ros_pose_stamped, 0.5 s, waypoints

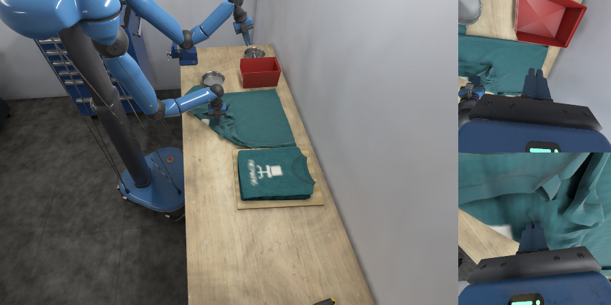R 446 -64 900, 0 0 -100, 100 0 0, 4. L 650 221 1203, 32 -15 -93, 95 5 32, 4. Base. Camera 349 -1059 1991, 10 58 -81, 99 -14 3
right_pose: {position: {x: 0.4456, y: -0.0643, z: 0.9002}, orientation: {x: 0.708, y: 0.706, z: 0.000, w: 0.001}}
right_gripper: {position: 0.0041}
left_pose: {position: {x: 0.6500, y: 0.2209, z: 1.2031}, orientation: {x: 0.688, y: 0.703, z: 0.061, w: 0.172}}
left_gripper: {position: 0.0040}
base: {forward: 0.0000, left: 0.0000, turn_left: 0.000}

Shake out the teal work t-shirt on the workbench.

right_pose: {position: {x: 0.4443, y: -0.0652, z: 0.9094}, orientation: {x: 0.708, y: 0.706, z: 0.000, w: 0.001}}
right_gripper: {position: 0.0000}
left_pose: {position: {x: 0.6500, y: 0.2207, z: 1.2030}, orientation: {x: 0.688, y: 0.703, z: 0.061, w: 0.171}}
left_gripper: {position: 0.0070}
base: {forward: -0.0001, left: 0.0000, turn_left: 0.000}
